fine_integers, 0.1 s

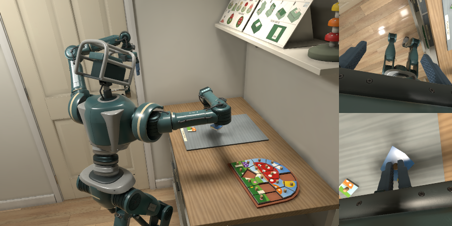R 502 -348 87, 16 -23 -96, -82 -58 0, 10. L 386 158 388, 0 0 -100, 0 -100 0, 110. Base. Camera -760 -851 834, 75 49 -44, 52 -85 -7
50213,-34793,8668,26510,-13755,3784,1034,38565,15786,38839,31401,20,2,11000,0,0,0

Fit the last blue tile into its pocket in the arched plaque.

47723,-39733,9092,27128,-12599,3798,0,38543,15806,38867,31407,21,10,11000,14,12,0
